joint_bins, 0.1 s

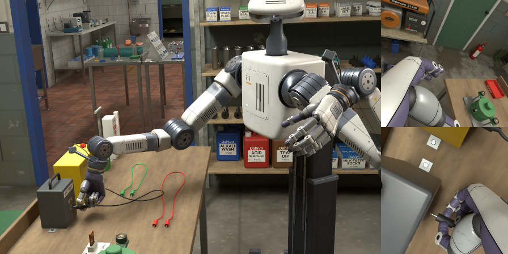R joints 48 2 -19 51 15 -79 142, 745 -129 50, 59 52 -61, -29 -57 -77, 0, tips 18 37 106, 18 58 108, 7 45 62, -11 43 56, -22 42 51. L joints -33 48 90 136 79 -87 85, 326 492 426, 73 -44 -52, -46 -88 11, 96, tips 15 12 123, 21 -106 124, 4 -106 125, -13 -107 122, -28 -104 102. Torso joints 788. Base. Camera 949 1422 782, -36 -89 -29, -92 38 -4

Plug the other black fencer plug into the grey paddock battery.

129 128 128 125 128 130 127 0 128 128 128 128 128 128 128 128 128 128 128 128 128 128 128 128 128 128 128 128 128 128 255 128 128 128 128 128 128 128 128 128 128 128 128 128 128 128 128 128 128 128
